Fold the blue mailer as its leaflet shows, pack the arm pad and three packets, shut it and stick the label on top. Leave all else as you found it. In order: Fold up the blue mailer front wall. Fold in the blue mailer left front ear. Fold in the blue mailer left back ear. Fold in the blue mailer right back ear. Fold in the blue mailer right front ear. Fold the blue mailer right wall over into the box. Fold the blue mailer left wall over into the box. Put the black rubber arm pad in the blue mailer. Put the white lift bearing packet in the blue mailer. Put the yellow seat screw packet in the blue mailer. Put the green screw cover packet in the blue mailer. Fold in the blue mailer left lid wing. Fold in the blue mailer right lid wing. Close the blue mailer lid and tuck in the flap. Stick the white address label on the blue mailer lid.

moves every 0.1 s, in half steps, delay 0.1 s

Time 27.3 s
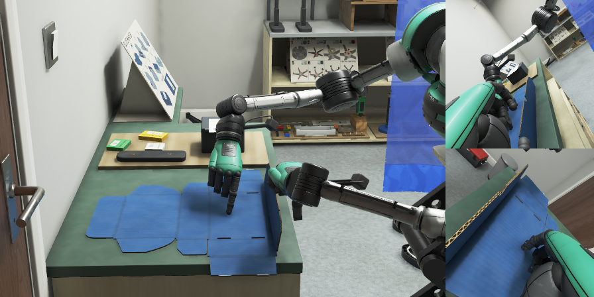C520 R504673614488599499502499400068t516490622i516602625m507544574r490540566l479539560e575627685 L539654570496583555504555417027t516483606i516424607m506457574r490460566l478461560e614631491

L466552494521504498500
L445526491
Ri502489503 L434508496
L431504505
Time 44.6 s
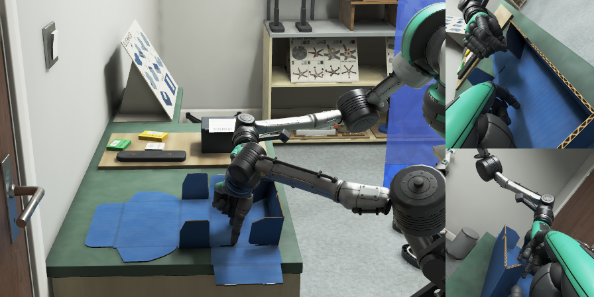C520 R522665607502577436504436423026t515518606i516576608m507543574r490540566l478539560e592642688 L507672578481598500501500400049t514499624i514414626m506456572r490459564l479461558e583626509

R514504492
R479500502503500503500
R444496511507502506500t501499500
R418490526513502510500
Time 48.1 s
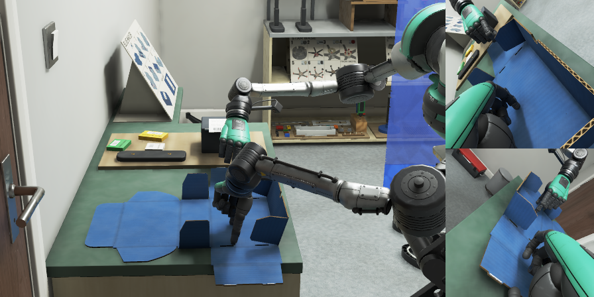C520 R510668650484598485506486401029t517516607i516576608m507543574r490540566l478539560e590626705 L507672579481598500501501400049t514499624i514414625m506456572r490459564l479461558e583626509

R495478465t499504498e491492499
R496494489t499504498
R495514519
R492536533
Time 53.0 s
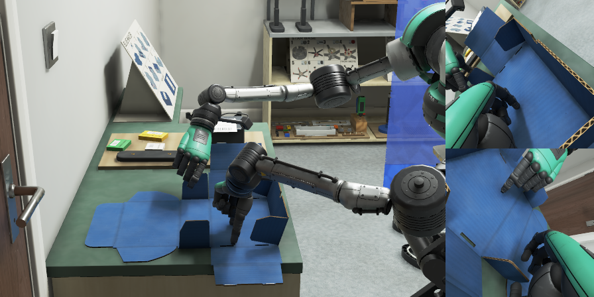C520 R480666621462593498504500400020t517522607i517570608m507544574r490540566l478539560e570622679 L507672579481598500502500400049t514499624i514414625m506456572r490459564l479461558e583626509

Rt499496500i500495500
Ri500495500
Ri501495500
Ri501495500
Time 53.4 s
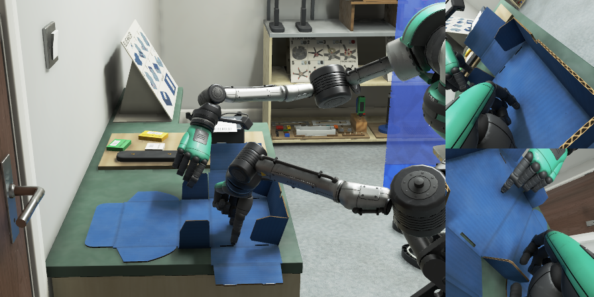C520 R480666621462593498504500400018t516520607i518564608m507543574r490540566l478539560e570622679 L507672579481598500502500400049t514499624i514414625m506456572r490459564l479461558e583626509

Ri500495500
Ri500495500
Ri500495500
Ri500495500
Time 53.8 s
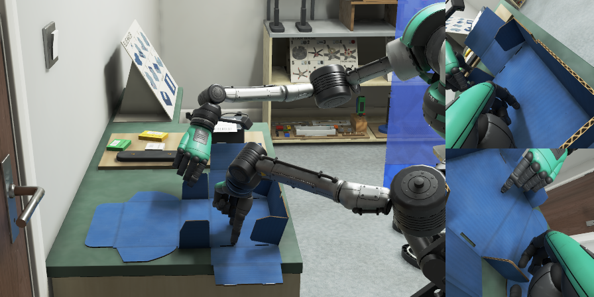C520 R480666621462593498504500400017t516519607i518558608m507543574r490540566l478539560e570622679 L507672579481598500502500400049t514499624i514414625m506456572r490459564l479461558e583626509

Ri500495500
Rt500502499i500498499l500500499
Rt501510497i501493495m500500498r500500498l501500498
Rt501505500i500498500m499500500r500501500l501500500
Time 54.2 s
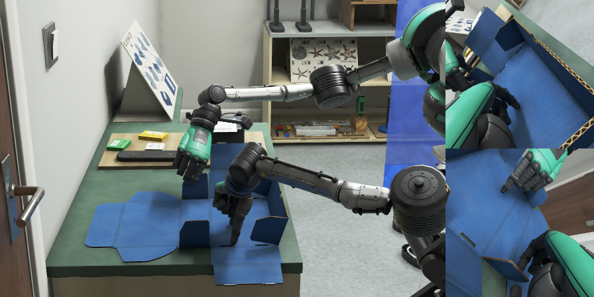C520 R480666621462593498504500400013t516520606i519553608m507543574r490540566l478539560e570622679 L507672579481598500502500400049t514499624i514414625m506456572r490459564l479461558e583626509

Rt501504501r500501500
Rt501503501r500500501l500500501
Rt501504500m500500501
Rt500505500
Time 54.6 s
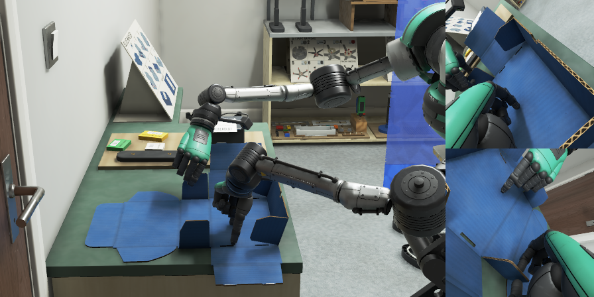C520 R480666621462593498504500400006t517526607i519551608m506543574r490541566l479539560e570622679 L507672579481598500502500400049t514499624i514414625m506456572r490459564l479461558e583626509

Rt500505500
Rt500505500
Rt500505500
Rt500505500
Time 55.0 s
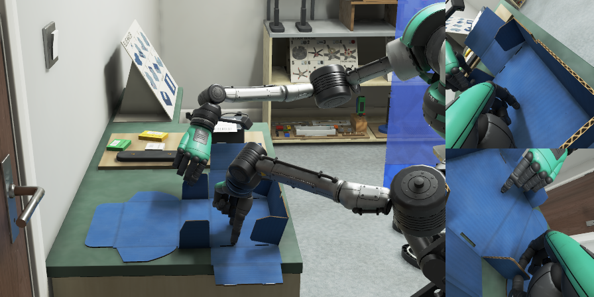C520 R480666621462593498504500400000t517533607i519551608m506543574r490540566l479539560e570622679 L507672579481598500502500400049t514499624i514414625m506456572r490459564l479461558e583626509

Rt500505500
Rt501506497i501494496m500500499r500500499l500500499 L498546494
R497504499t502513492i503486491m500500497r500500497l500500498
R502500499t503520486i505480484l501500497
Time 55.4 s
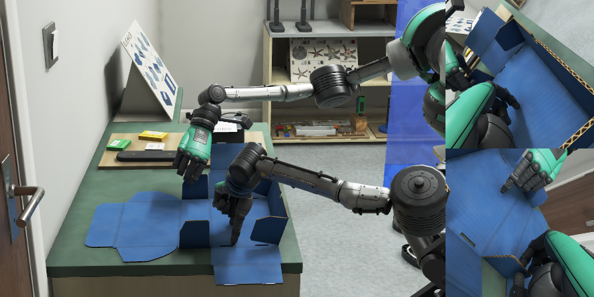C520 R480665621462592498504499400000t517537607i519551608m506543574r490540566l479539559e570622679 L507672579481598500502500400049t514499624i514414625m506456572r490459564l479461558e583626509

R509496501502500499500t503520486i505480484m500500497r500500497
R516492502t503521485i505479482m500500497r500500497l501501497
R524492501500500500500m500500497r500500497
R530492501501500502500m500500497r500500497l500500498
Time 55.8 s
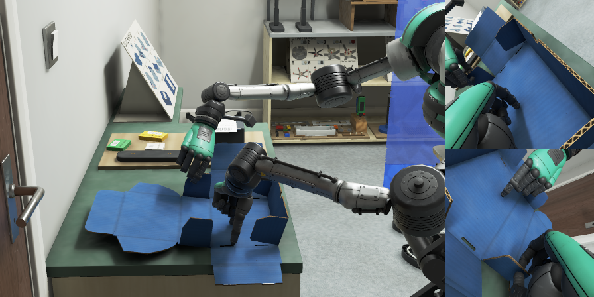C520 R483664621462592499504500400000t518537607i519551608m506543570r490540562l479539556e571623682 L507672579481598500501501400049t514499624i515414626m506456572r490459564l479461558e583626509

R532492500501500502500m500500497r500500497l500500498
R533498498
R535502497500500500500m500500497r500501497l500501498
R537508496
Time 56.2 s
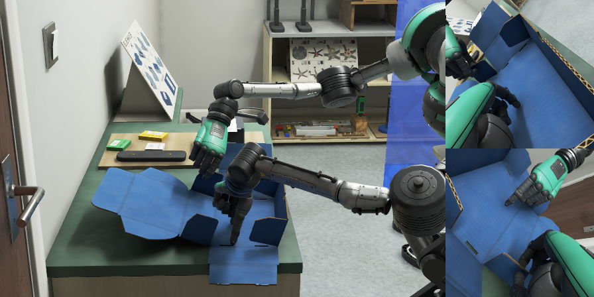C520 R491662622459591499503500400000t518537607i519550609m506543566r490540559l479540553e577626691 L507672579481598501501501400051t513500624i516411625m506456572r490459564l479461558e583626509

R535514497500498500500
R533524496m500501498r499501499l500501499e521506526 L498546494
R529532497
R525538499501500497500
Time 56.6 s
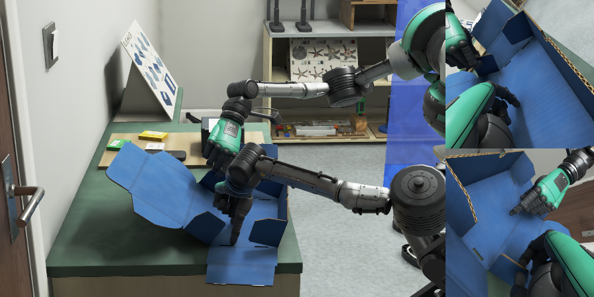C520 R498661622457590498503500400000t517537606i519551609m506544564r490541557l478541552e581626696 L508672579481598501501501400052t512500624i515411625m506456572r490459564l479461558e583626509

R521542498i505480482m500501499r500501499l500501499
R514542499
R511550500
R511560502
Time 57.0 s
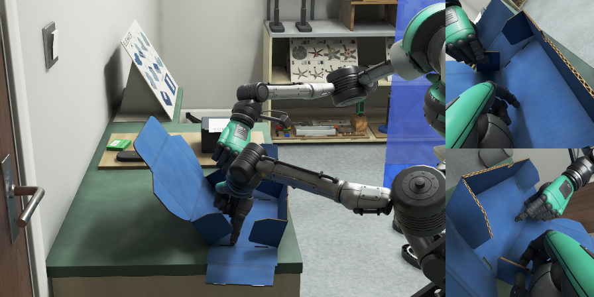C520 R502663622456590498503499400000t517536605i519550608m506545563r490542556l478542551e584627698 L508672579480598501501501400052t512500624i515411625m506456572r490459564l479461558e583626509

R510562503
R501552504t504522487i505480485r500501500
hold
hold
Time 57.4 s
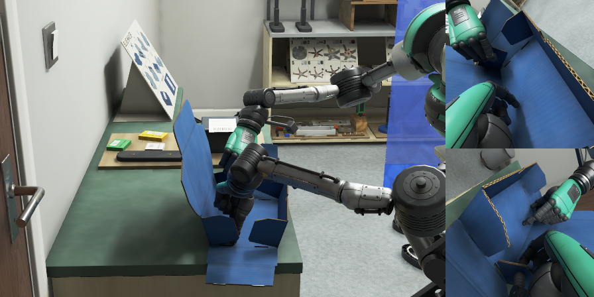C520 R506666622456590498503500400000t517536605i520550606m506546561r490543556l478542551e586629699 L508673579480598501501501400051t511500624i514410625m506456572r490459564l479461558e583626509

R493544503500504496500
R496546501500508496500
R499548503502512495500
R499546503502514495500
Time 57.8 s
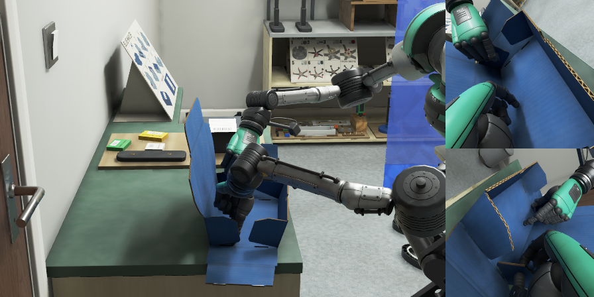C520 R508667621455590500499499400000t517536606i520550606m507546560r490543556l478542551e588629700 L508673579480598501501501400051t511500624i514410625m506456572r490459564l479461558e583626509

R497544503500510496500
R495542504500506494500 L495540493
L498520494502504493500
L502490495502506493500
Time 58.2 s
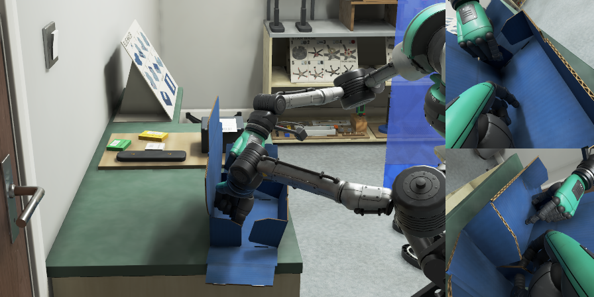C520 R509669621455589503493499400000t516535606i520549607m507546560r490543556l478542551e589630701 L508673579480598500501501400051t511499624i514410625m506456572r490459564l479461558e583626509

R491538506502502493500 L506450500502508493500
L508412499502510495500t502502500i500499500m500500502r500500502l500500501
R496534506500500494500 L515408488511512489500i500499500e495466481
L514434480515508488500t500501500
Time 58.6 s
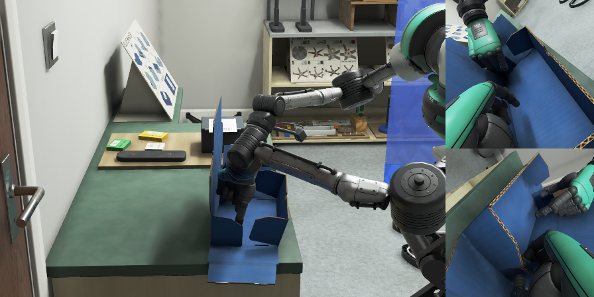C520 R509669621455589504491500400000t516535606i520549607m507546559r490543556l478542551e589630701 L510662578484599501495501400050t515498625i515409625m506457573r490459565l479461559e582623507

R496534506 L505472485
L499498496
L494504502
hold
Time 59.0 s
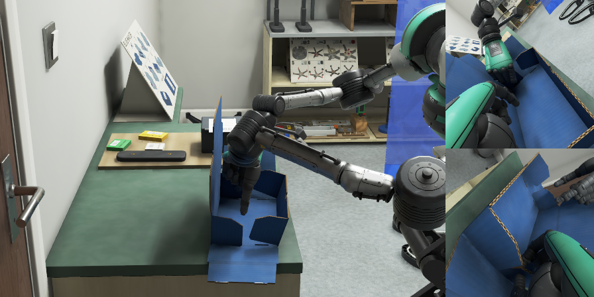C520 R509669621455589503492500400000t516535606i520549607m507546559r490543556l478542551e589630701 L513653575489599508492507401051t515499625i515408625m506456574r490459566l478461559e583619504

hold
R496504500500500500500
hold
L496500501
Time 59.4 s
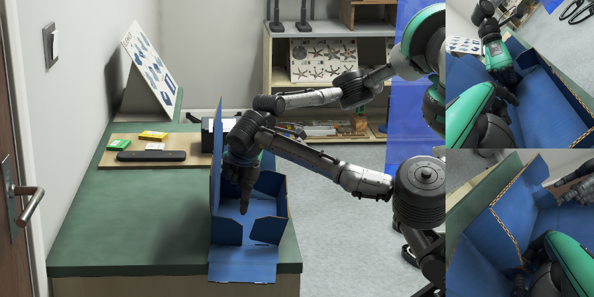C520 R509669621455589504492500400000t516535607i519549607m507546560r490543556l478542551e589630701 L513653575489599508492507401051t515499625i515408625m506456574r490459566l478461559e582619504

L500498500
hold
R501508502
R501514504500500496500 L499502498
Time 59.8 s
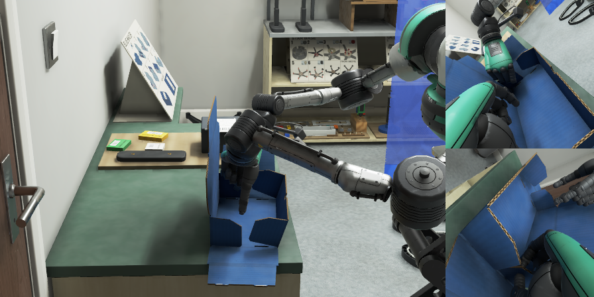C520 R508669621455589503492499400000t516536607i519549608m506546560r490543556l478542551e589630701 L512653575489599508492507401051t515499625i515408625m506456574r490459566l478461559e582619504

R503530507500500494500 L502498495503502497500
R506542510501500491500 L508490486509502494500
R504540511 L513486467521502488500
L517486455529502482500
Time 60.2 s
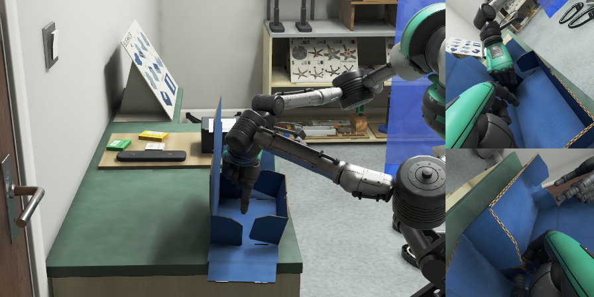C520 R508669621456590503492499400000t516536606i519549607m507546560r490543556l478542551e589630701 L514651573492599513491513401051t515499625i515408625m506456574r490459566l478461559e585620502

R503540507 L514488460528502485500
L511492472519502488500
hold
hold
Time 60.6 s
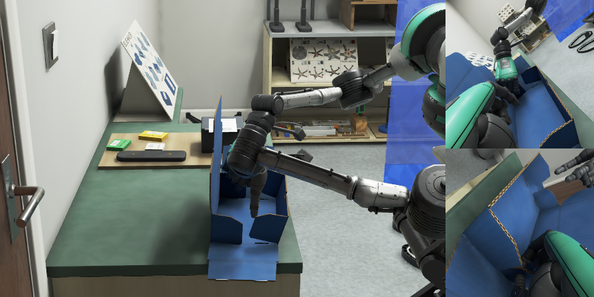C520 R508669621456590503492499400000t515535606i519549607m507546559r490543556l478542551e589630701 L518648566501595530492530405051t515499625i515408625m506456574r490459566l478461559e588621499

hold
L496502501
Lt501499500i500498500
Lt523487501i502490498m500500510r500500502
Lt549461492i505475492m498483538r499498524l501502508
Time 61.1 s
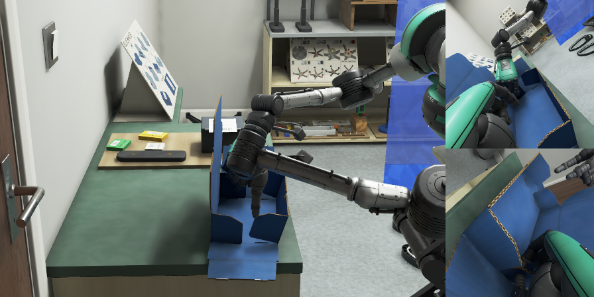C520 R508669621456590503492499400000t515535606i519549607m507546559r490543556l478542551e589630701 L519648566502595531492531405051t516498625i515407625m506457575r490459566l478461559e588621499

Lt555436474i508457478m497435549r495464552l495487535
Lt531422457i509460475m498401524r493411539l486449543
Lt496432457i507475481m500407490r494404510l480423522
Li504491490r497434484l483432495
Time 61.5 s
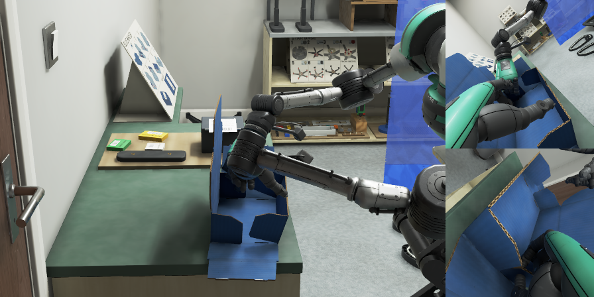C520 R508669621456590503492499400000t515535606i519549607m507546559r490543556l478542551e589630701 L519648566502595531492531405041t576439603i522367607m503399627r486426619l475449594e588621499

Lt484482488i502497496r500476485l494462481
Lt491493496r500491492l500487489
L496510501504500499500m500497496r499494494l501494494
R503540507504500494500 L503534503510498494500
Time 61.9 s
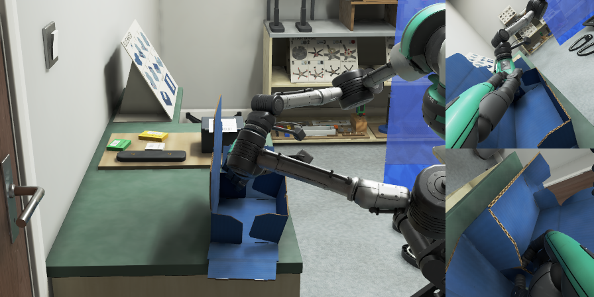C520 R508669621456590503492499400000t515535606i519549607m507546559r490543556l478542551e589630701 L519648566502595531492531405030t557397575i527357597m504347603r483358601l460379587e589622499

L510560505515496490500
R504540509506500493500 L516580507519496488500t501500500
R504540509506500493500 L514586508519496488500m500498498
L509576505512498491500e511526513
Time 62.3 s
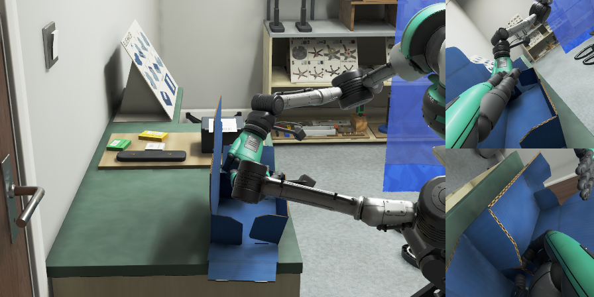C520 R508669621457590505492501400000t515536606i519549607m507546559r490543556l478542551e589630701 L521659567507591541496541409029t556396574i527357597m504347603r482355598l460377585e592627500

L501560502505498496500m500498497e504514509
L497546503t499500500
L497536503m500501500
L494524502m500502502
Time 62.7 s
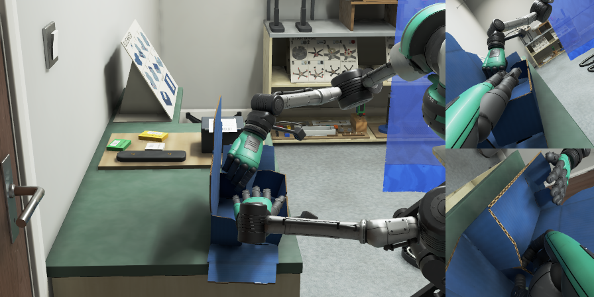C520 R508669621457590505492502400000t515536606i519549607m507546559r490543556l478542551e588630701 L523672568510588547499547412030t557396574i527357597m504345600r482355598l460377585e594632503

L491518504t499500500
L488520507t499499500
L484520508t501500500
L482522509t499500500
